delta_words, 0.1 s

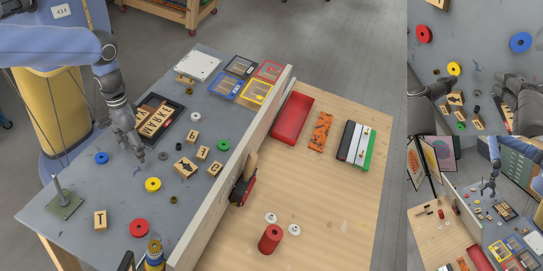R -139 845 694, 24 96 -17, -54 27 79, 75, tips 0 -49 176, 15 48 178, -15 48 178. Base. Camera 938, 8 73 68, 99 -11 0

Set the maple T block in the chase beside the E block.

R left 15 down 2 near 46 tipaway 1 cw 5 tipleft 1 open 1t500500500i500501500m500500500 B500500500
